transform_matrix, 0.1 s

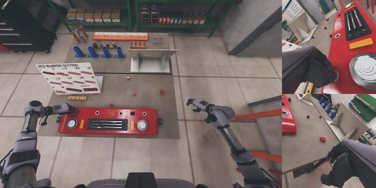R 391 -391 142, 3 1 -100, 82 57 3, 40, tips 15 19 124, 23 74 126, 5 75 125, -11 40 66, -27 38 59. L 365 571 81, 1 -2 -100, -48 88 -3, 10, tips 15 -35 124, 22 -60 125, 5 -59 125, -11 -40 66, -27 -38 60. Base. Head 0 69. Camera 216 0 875, 36 0 -93, 0 -100 0
right matrix: -0.570 0.821 0.025 0.391 0.821 0.570 0.009 -0.391 -0.007 0.026 -1.000 0.142; gripper: 0.040; thumb: 0.015 0.019 0.124; index: 0.023 0.074 0.126; middle: 0.005 0.075 0.125; ring: -0.011 0.040 0.066; little: -0.027 0.038 0.059
left matrix: -0.878 -0.478 0.013 0.365 -0.478 0.878 -0.021 0.571 -0.001 -0.025 -1.000 0.081; gripper: 0.010; thumb: 0.015 -0.035 0.124; index: 0.022 -0.060 0.125; middle: 0.005 -0.059 0.125; ring: -0.011 -0.040 0.066; little: -0.027 -0.038 0.060
base: 0.000 0.000 0.000
head: -0.001 1.201

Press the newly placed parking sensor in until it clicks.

right matrix: -0.570 0.821 0.025 0.390 0.821 0.570 0.009 -0.391 -0.007 0.026 -1.000 0.142; little: -0.027 0.038 0.060
left matrix: -0.878 -0.478 0.013 0.365 -0.478 0.878 -0.022 0.571 -0.001 -0.025 -1.000 0.078; gripper: 0.004; thumb: 0.015 -0.038 0.124; index: 0.022 -0.057 0.125; middle: 0.005 -0.056 0.125; ring: -0.012 -0.040 0.066; little: -0.027 -0.038 0.059
